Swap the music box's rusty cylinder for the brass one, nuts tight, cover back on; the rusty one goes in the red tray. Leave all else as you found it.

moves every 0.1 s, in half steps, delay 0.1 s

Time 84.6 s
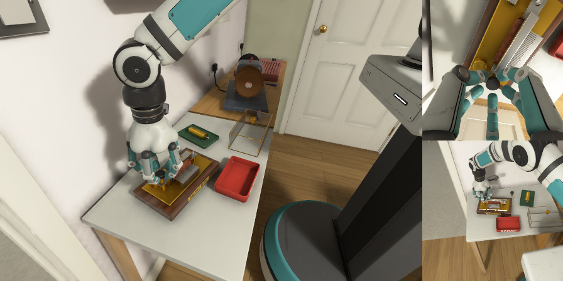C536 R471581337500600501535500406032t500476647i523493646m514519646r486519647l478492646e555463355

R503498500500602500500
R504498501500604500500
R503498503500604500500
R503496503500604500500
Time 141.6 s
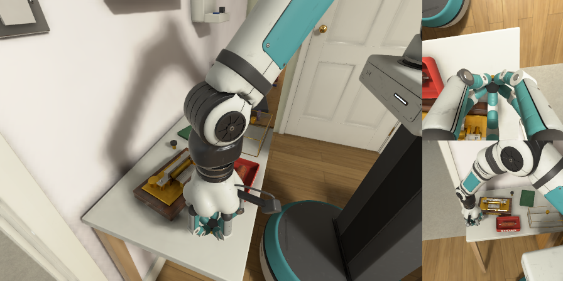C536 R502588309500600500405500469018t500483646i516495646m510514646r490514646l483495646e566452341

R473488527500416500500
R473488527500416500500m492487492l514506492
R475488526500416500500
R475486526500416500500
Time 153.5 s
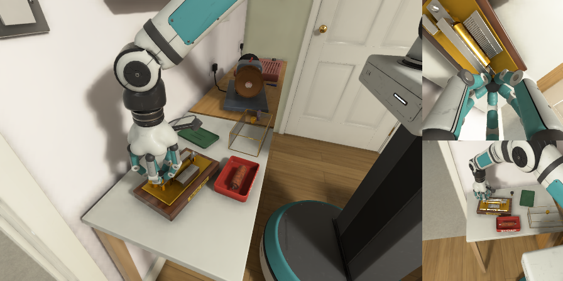C536 R471583337500600500432500427018t500483647i517495647m509514647r490513647l484495647e554464355

R503496500499606501500
R503496500499606501500
R501496501500606500500
R503496500500604500500
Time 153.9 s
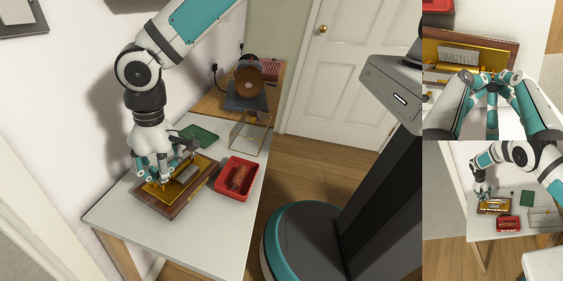C536 R471583337500600500400500498018t500483647i517495647m509515647r490513647l484495647e554464355

R503496500499604501500
R503496500499606501500
R501496501500606500500
R501496501500606500500
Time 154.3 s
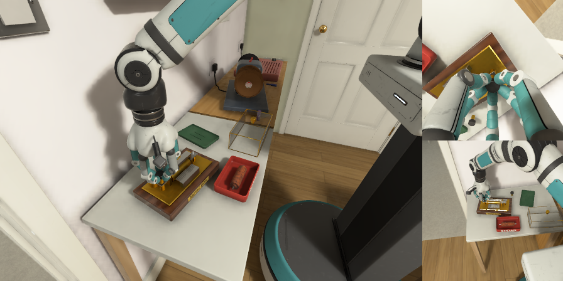C536 R471583337500600500429500570018t500483647i517495647m509515647r490514647l484495647e554464355

R503496500500606500500i486505492m492487492r510488492l514504492
R503496500500606500500
R503496500500604500500
R501496501500604500500
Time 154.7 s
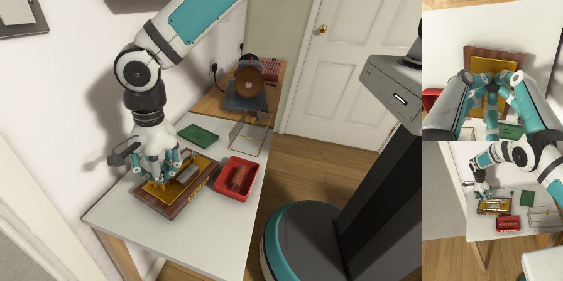C536 R471583337501600500500500600018t500483647i517495647m509515647r490514647l484495647e554464355

R501496501501606501500
R501496501501606501500t500507497i491503495m494491495r506492495l509502495
R501496501499606501500t500502499i498501499m499498499r502498499l502501499
R501496501499596501500t500499500i501500500m500501500r500501500l499500500
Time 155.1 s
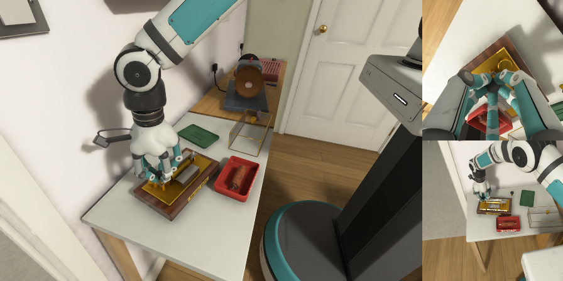C536 R471583337500600500571500570018t500483647i517495647m509515647r490514647l484495647e554464355

R501496501500556500500r500501500
R501498501500518500500t500499500i501500500m500501500r499500500l499499500
Rr499500499
R504498501500500500500t500496499i503499499m502503499r497502499l497498499
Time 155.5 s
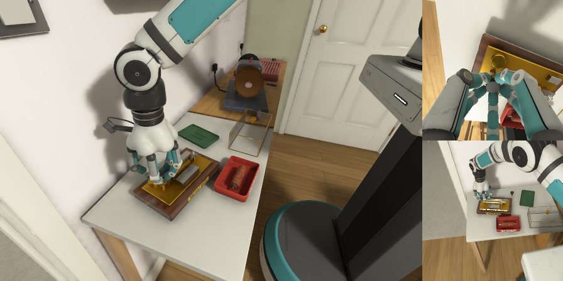C536 R471583337500600500591500541022t500481647i518494647m510516648r489516648l482495647e554464355

Rt500495500i505498500m504505499r496504499l495498500
Rt500495500i504498500m505505499
R501498501500496500500i503499500m503502500r498502500l497499500
R501496501500460500500m501500500r500501500
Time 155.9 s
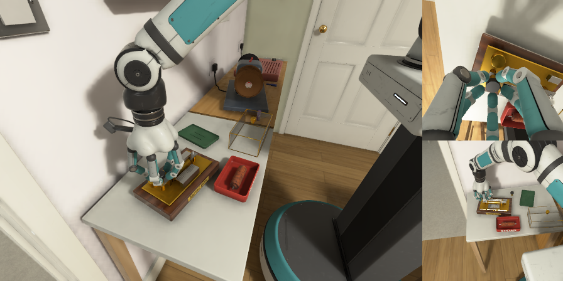C536 R471583337500600500591500541032t500476647i522493647m514520646r486519647l478493647e554464355

R501494501500420500500
R504492501500402500500
R504492501500398500500
R501492501499396501500
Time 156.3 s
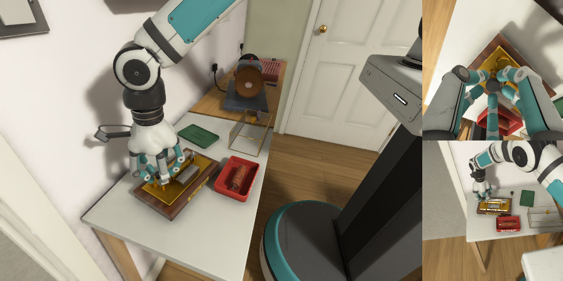C536 R471582337500600500553500585033t500476647i523493647m514520647r486520647l477493646e555463355

R501494501499396501500
R501496501500396500500
R501498501500396500500
R501498501500398500500
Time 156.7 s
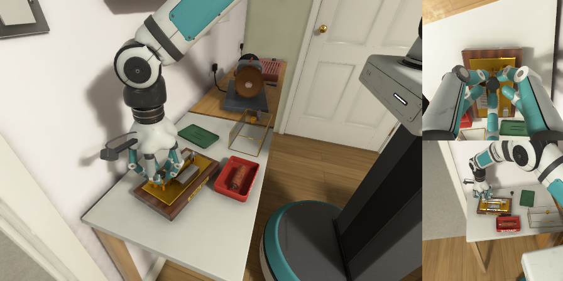C536 R471582337500600500477500597033t500476647i523493647m514520647r486520647l477493646e555463355

R503498503500398500500
R503498503500396500500
R501496501500396500500
R501496501500396500500
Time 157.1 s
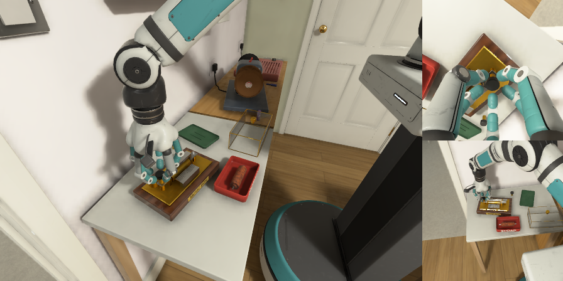C536 R471582337500600500416500554033t500476647i523493647m514520647r486520647l477493646e555463355

R503498500500396500500
R504498501500398500500
R504498501500398500500
R501496501500396500500
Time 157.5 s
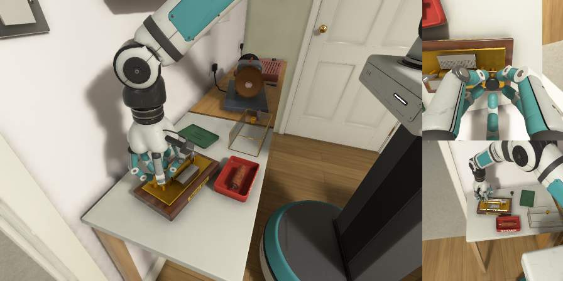C536 R471582337500600500402500479033t500476647i523493647m514520647r486520647l477493646e555463355

R501498501500396500500
R501498501500396500500
R501498501500398500500
R501496501500398500500
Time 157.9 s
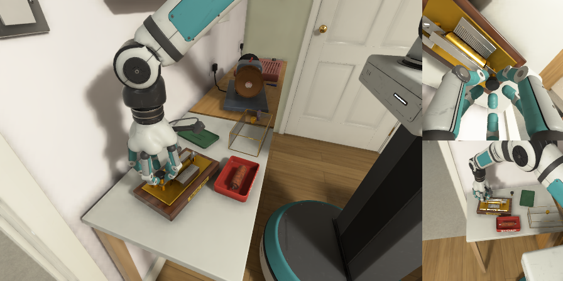C536 R471582337500600500446500416033t500476647i523493647m514520647r486520647l477493646e555463355

R504498501500396500500
R504498501500396500500
R501500501500396500500
R501500501500396500500
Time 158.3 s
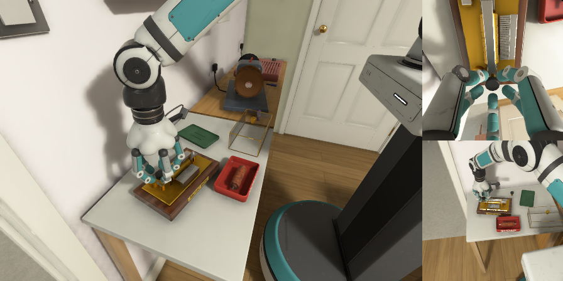C536 R471582337500600500521500402033t500476647i523493647m514520647r486520647l477493646e555463355

R504502501500398500500
R504502501499398501500
R501502501499396501500t500504500i497501500m499498500r501498500l502501500
R501500501500396500500t500506500i495501500m497496500r503496500l504501500
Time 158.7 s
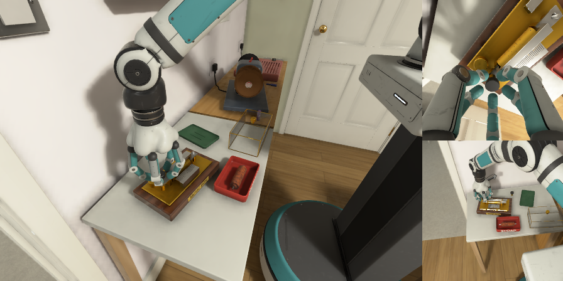C536 R471583337500600500583500445032t500476647i523493647m514520647r486520647l477493646e554464355

R501498501500404500500
R501498501500440500500t500506500i495502500m497496500r503496500l504501500
Rt500506500i495502500m497496500r503496500l504501500
Rt500502499i495502500m497496500r503496500l504501500
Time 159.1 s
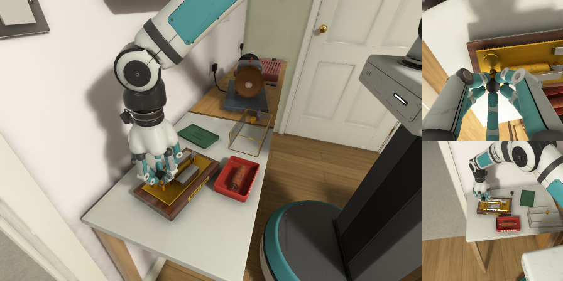C536 R471583337500600500600500498022t500482647i518494647m512516647r489516647l481494646e554464355

R504498501500500500500t500500499i499500499m500500499r500499499l505501500
Rt500504498i497501498m499498498r502497498l501500499
R503498500500508500500t500509497i492503496m496494496r505494496l506502497
R501498501500544500500t500512495i487505493m493490494r508490494l510504494
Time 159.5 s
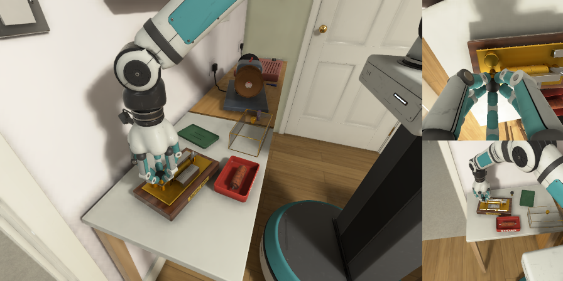C536 R471583337500600500600500497021t500482647i518494647m511516647r489515647l483494647e554464355

R504498501499582501500
R504498501499602501500t500511495i486505493m492489494r507488494l511503494
R504498501500606500500t500512494i485505492m491488493r508487493l513503493
R503498500500606500500
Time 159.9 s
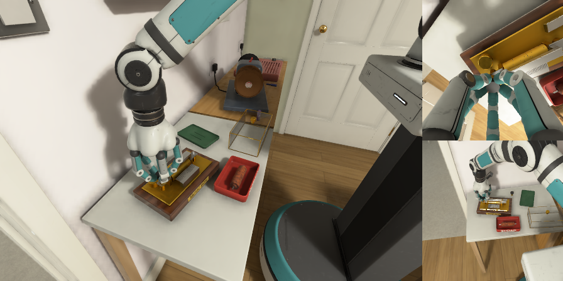C536 R471583337500600500580500440018t500484648i516495647m511514646r490515647l484495646e554464355

R503498500500604500500r508487492
R503498500500604500500i485506491r508488492
R503498500500606500500
R503498500500606500500
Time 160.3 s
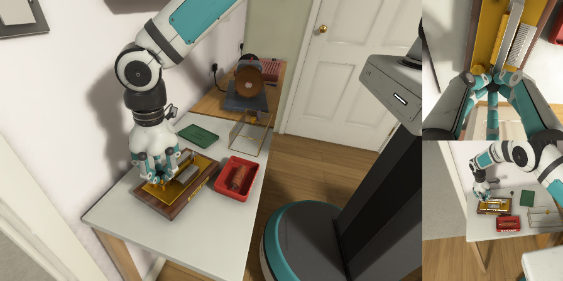C536 R471583337500600500514500401018t500484648i516494647m511514647r490514647l484495646e554464355

R503498500500606500500
R503498500500606500500
R510498498499606499500t500513493i482509490m484491491r504490494l507501496
R505500497499606501500i483510490m483491491r506492495l507500496
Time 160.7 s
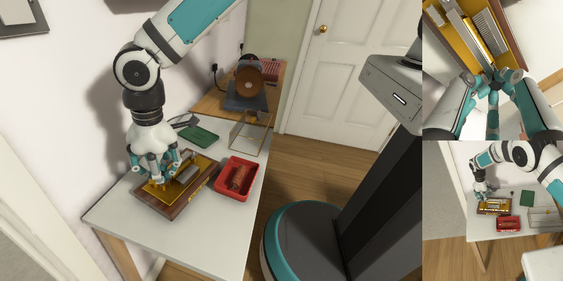C536 R471583337500600501439501421018t500484648i518493648m515513647r490512646l487496645e554464355

R501500499499606501500i483509490r509493495
R501500499500606500500i483507490m488488491r512494494l509502495
R499500499500606500500r513495494
R499500499499606501500
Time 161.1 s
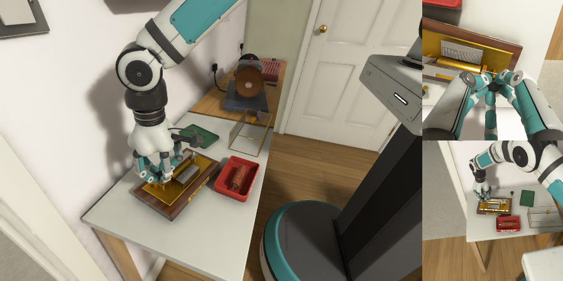C536 R471583337500600501401501488018t500484647i517495647m511515647r487511646l486494645e554464355

R499500499499606501500i483505491r514496494
R499500501499606501500
R499500501499606501500r515496494l508503496
R499500501499606501500
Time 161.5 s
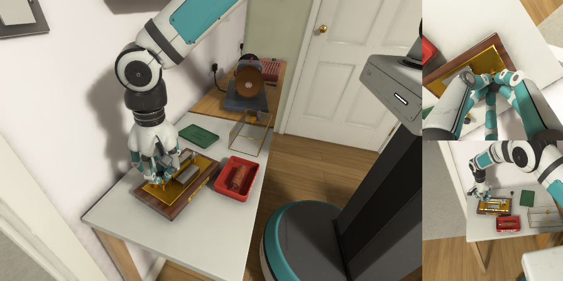C536 R471583337500600500422500563018t500484647i517495647m511515647r488511646l486494645e554464355

R499500501499604501500
R497500503500604500500
R497500503500606500500
R497500503501606501500
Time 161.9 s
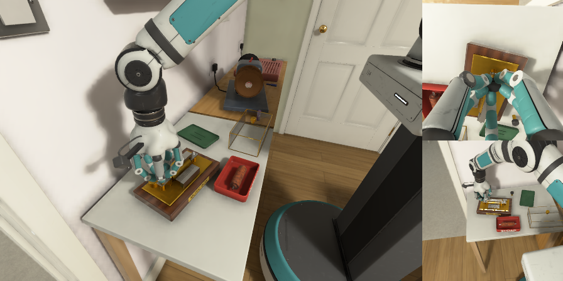C536 R471583336501600500489500599018t500485647i517495647m511515647r488512646l485495645e554464355

R499500504500606503500t501511494i483505490r515496494l508501497
R499500504500606503500
R500500506500606500500
R500500506500604500500
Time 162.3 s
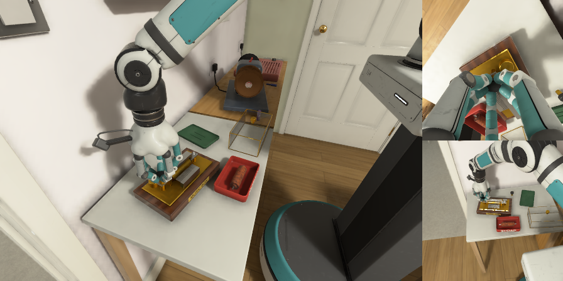C536 R471583336500600500564500577018t500485647i517494647m512515647r488512646l485495645e554464355

R500500506501578501500
R503500505501536501500
hold
hold
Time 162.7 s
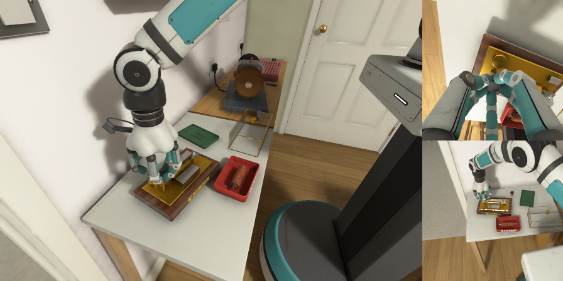C536 R471583336500600500591500541018t500485647i516494647m512515647r489513646l485495646e554464355

R501498501500500500500
hold
R503498503
hold
R501498501500500500500t501511494i483506489m486488491r515495493l508500496
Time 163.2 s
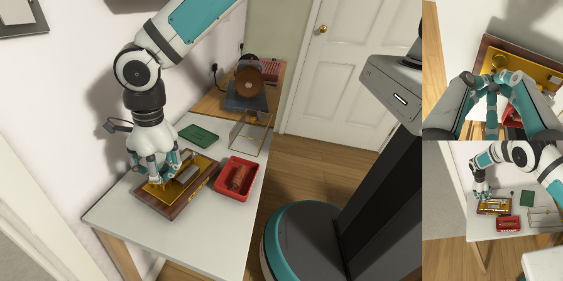C536 R471583336500600500591500541018t500485647i517494647m512515647r489513646l485495646e554464355

hold
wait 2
Rt501509495i484506490m488489491r510492494l506499497
Rt500504498i493503496m494495497r506497498l503500499
Rt500499500i500499500m500500501r500501500l500500501
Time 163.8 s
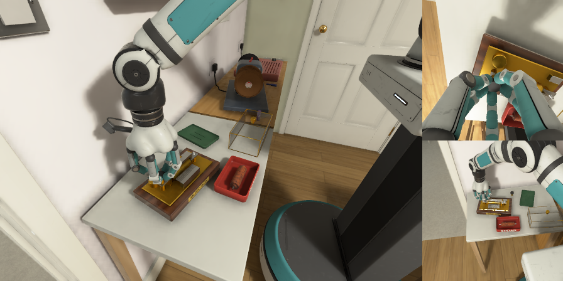C536 R471583336501600500591500541018t500485647i517495647m512515647r489513646l486495645e554464355

Ri501500500m500501500l499500500
Rt500499500m500501500r500501500
Ri500500499m500501499r500501499l499500499
Rt500498499i501499499m501501499r500502499l498499499
Rt500494499i505498499m503504499r498505499l494498500
Rt500493500i506498500m503506499r497507500l493498501
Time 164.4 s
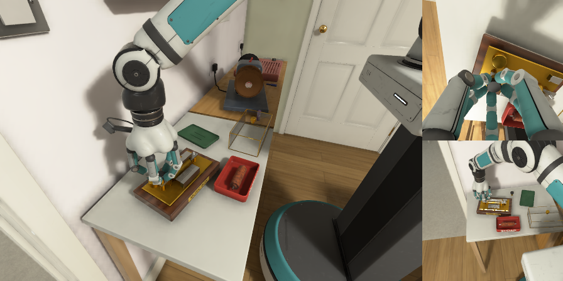C536 R471583336501600500591500541023t500482647i519494647m514517647r487515646l483494645e554464355

Ri504499500m502504499
Rm500501500r499502501l497499501
R503496503501470501500t500499500m499498500r501500501
R504496504501430501500
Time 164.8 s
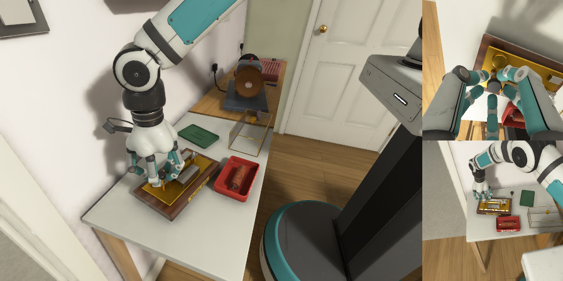C536 R471583336500600500590500543034t500476647i523492647m516521647r485521646l477492646e554464355

R504494504500408500500i499500500r501499500
R502494504499402499500
R500492503499398501500
R501494501499396501500
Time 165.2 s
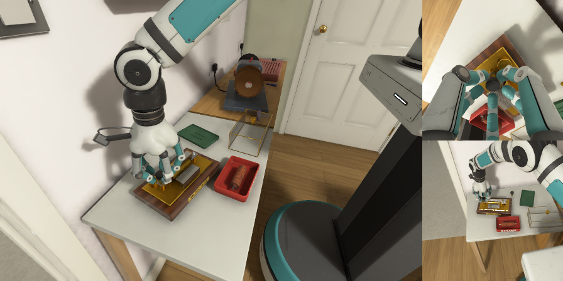C536 R471582337500600500542500591032t500476647i523492647m515519647r486520647l477492646e555463355

R503496500500396500500
R501498501500398500500
R501498501500398500500
R503496503500396500500
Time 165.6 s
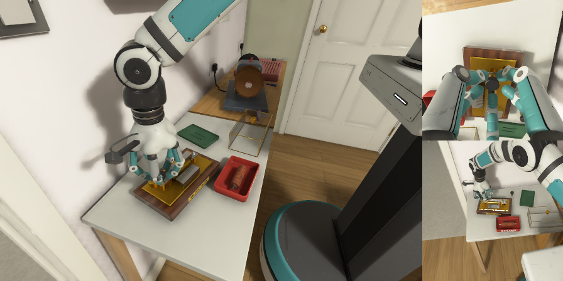C536 R471582337500600500466500594032t500476647i523492647m515519647r486520647l477492646e555463355

R503496500500396500500
R503498500500396500500
R501498501500396500500
R503498503500398500500
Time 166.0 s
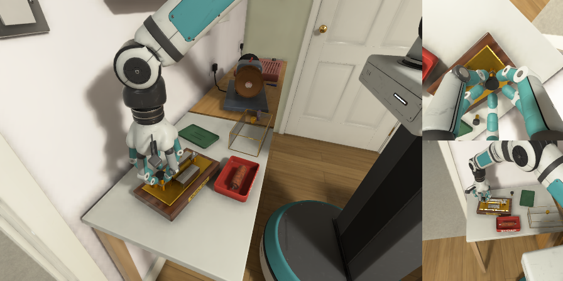C536 R471582337500600500410500543032t500476647i523492647m515519647r486520647l477492646e555463355

R503498503500398500500
R501498501500396500500
R501496501500396500500
R503496500500396500500
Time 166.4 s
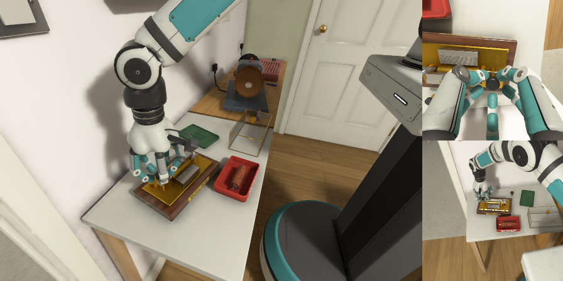C536 R471582337500600500406500467032t500476647i523492647m515519647r486520647l477492646e555463355

R503498500500396500500
R501498501500398500500
R501498501500398500500
R503498503500396500500
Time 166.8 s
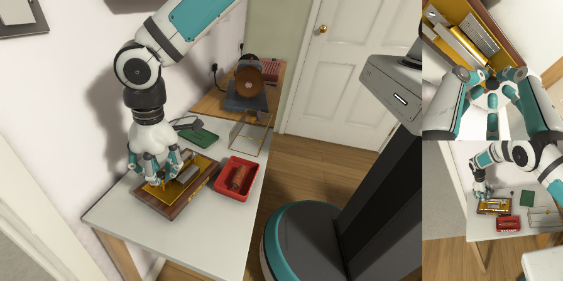C536 R471582337500600500456500410032t500476647i523492647m515519647r486520647l477492646e555463355

R504498501500396500500
R501498501500398500500
R501500501500398500500
R503502503500396500500
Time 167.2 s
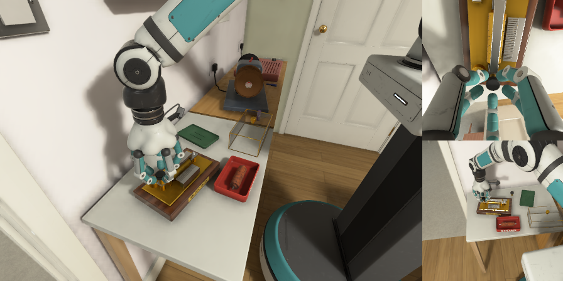C536 R471582337500600500532500405032t500476647i523492647m515519647r486520647l477492646e554464355

R504502501500396500500
R503502500500396500500t500502500i498501500m499499500r501498500l501500500
R503502500499396501500t500506500i495502500m497496500r503496500l504502500
R501500501499398501500i495502500r503496500
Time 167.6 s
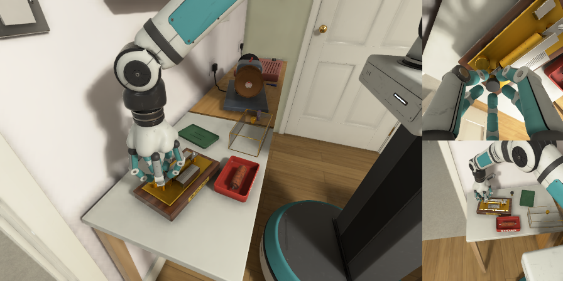C536 R471583337500600500590500456031t500477647i522493647m514519647r486519647l477492646e554464355

R503498503500424500500t500506500i495501500m497496500r504495500l504502500
R501498501500466500500t500506500i495501500m499500500r504495500l505501500
R501498501500492500500t500501499i499500499l505501500
R501498501i499500499r501499499l505501500
